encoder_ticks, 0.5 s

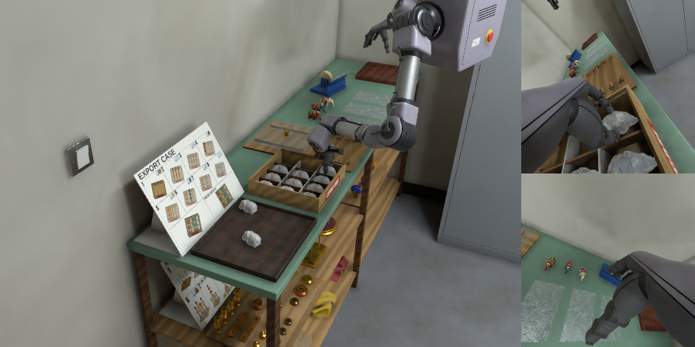R joints -47 140 122 8 -28 133, 507 -299 345, 0 0 -100, 100 0 0, 96, tips 15 -12 123, 26 105 124, 5 106 125, -16 106 122, -40 102 103. L joints -28 32 110 68 -57 -68, 274 299 54, 5 -8 -100, -45 89 -9, 17, tips 15 -25 124, 22 -69 126, 5 -45 62, -12 -43 56, -28 -40 51. Torso joints 670. Base. Camera -817 1705 1081, 62 -59 -51, -69 -72 0
1509,3642,3432,2137,1734,3564,96,15,-12,123,26,105,124,5,106,125,-16,106,122,-40,102,103,1735,2411,3297,2817,1397,1273,17,15,-25,124,22,-69,126,5,-45,62,-12,-43,56,-28,-40,51,670,0,0,2048

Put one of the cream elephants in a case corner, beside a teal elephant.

1509,3641,3432,2137,1735,3563,96,15,-12,123,26,105,124,5,106,125,-16,106,122,-40,102,103,1730,2418,3305,2817,1399,1280,22,15,-21,124,22,-72,126,5,-44,69,-12,-42,61,-28,-39,55,670,0,0,2048
